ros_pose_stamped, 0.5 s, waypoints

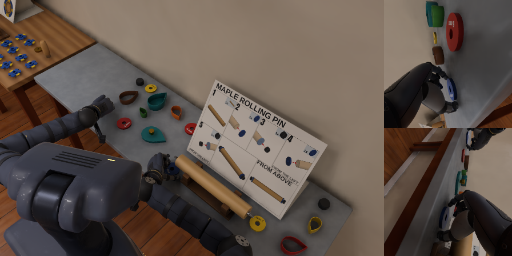R 438 217 811, 73 -19 -65, 25 97 0, 45, tips 14 6 125, 14 88 125, 6 44 74, -10 40 66, -21 39 59. L 444 646 811, 10 75 -65, -99 12 0, 40, tips 14 -9 124, 14 -85 126, 6 -43 73, -10 -40 65, -22 -39 59. Base. Camera 19 -274 1795, 48 44 -76, 68 -73 0
right_pose: {position: {x: 0.4380, y: 0.2167, z: 0.8110}, orientation: {x: 0.116, y: 0.902, z: -0.052, w: 0.413}}
right_gripper: {position: 0.0446}
right_thumb: {thumb_x: 0.0136, thumb_y: 0.0063, thumb_z: 0.1247}
right_index: {index_x: 0.0145, index_y: 0.0881, index_z: 0.1253}
right_middle: {middle_x: 0.0058, middle_y: 0.0437, middle_z: 0.0740}
right_ring: {ring_x: -0.0100, ring_y: 0.0405, ring_z: 0.0659}
right_little: {little_x: -0.0215, little_y: 0.0391, little_z: 0.0595}
left_pose: {position: {x: 0.4438, y: 0.6457, z: 0.8112}, orientation: {x: -0.603, y: 0.680, z: 0.275, w: 0.314}}
left_gripper: {position: 0.0397}
left_thumb: {thumb_x: 0.0135, thumb_y: -0.0093, thumb_z: 0.1244}
left_index: {index_x: 0.0145, index_y: -0.0846, index_z: 0.1257}
left_middle: {middle_x: 0.0061, middle_y: -0.0434, middle_z: 0.0731}
left_ring: {ring_x: -0.0098, ring_y: -0.0401, ring_z: 0.0647}
left_little: {little_x: -0.0215, little_y: -0.0392, little_z: 0.0586}
base: {forward: 0.0000, left: 0.0000, turn_left: 0.000}

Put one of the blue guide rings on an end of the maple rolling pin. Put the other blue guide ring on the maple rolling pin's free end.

right_pose: {position: {x: 0.4392, y: 0.2161, z: 0.8091}, orientation: {x: 0.115, y: 0.902, z: -0.051, w: 0.413}}
right_gripper: {position: 0.0238}
right_thumb: {thumb_x: 0.0146, thumb_y: 0.0111, thumb_z: 0.1241}
right_index: {index_x: 0.0146, index_y: 0.0803, index_z: 0.1252}
right_middle: {middle_x: 0.0059, middle_y: 0.0437, middle_z: 0.0742}
right_ring: {ring_x: -0.0102, ring_y: 0.0398, ring_z: 0.0660}
right_little: {little_x: -0.0208, little_y: 0.0386, little_z: 0.0594}
left_pose: {position: {x: 0.4436, y: 0.6466, z: 0.8091}, orientation: {x: -0.604, y: 0.681, z: 0.273, w: 0.311}}
left_gripper: {position: 0.0166}
left_thumb: {thumb_x: 0.0154, thumb_y: -0.0259, thumb_z: 0.1233}
left_index: {index_x: 0.0154, index_y: -0.0688, index_z: 0.1244}
left_middle: {middle_x: 0.0062, middle_y: -0.0434, middle_z: 0.0661}
left_ring: {ring_x: -0.0097, ring_y: -0.0401, ring_z: 0.0581}
left_little: {little_x: -0.0208, little_y: -0.0394, little_z: 0.0543}
base: {forward: 0.0001, left: 0.0000, turn_left: 0.000}
